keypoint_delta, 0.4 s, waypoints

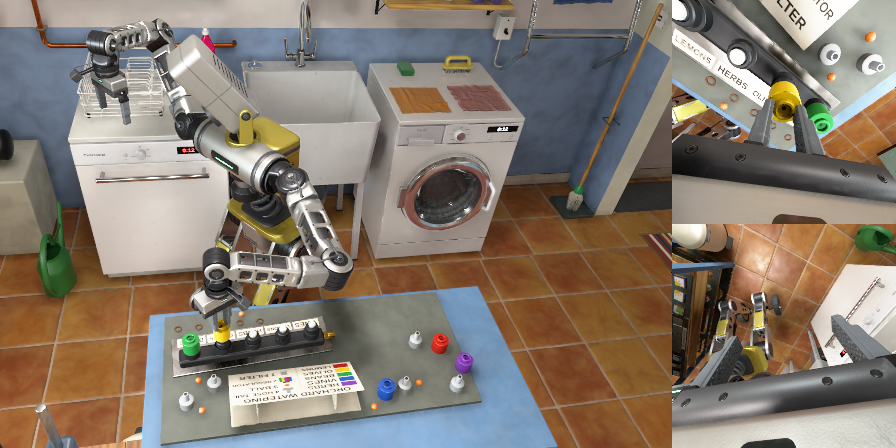R -575 898 1488, 0 100 0, -75 0 66, 110. L -199 1160 944, 0 100 0, -75 0 -66, 25. Base. Camera 1316, 5 65 76, 100 -8 0

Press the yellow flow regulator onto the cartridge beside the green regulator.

R500500500 L500504500518500516482500484 B500500500
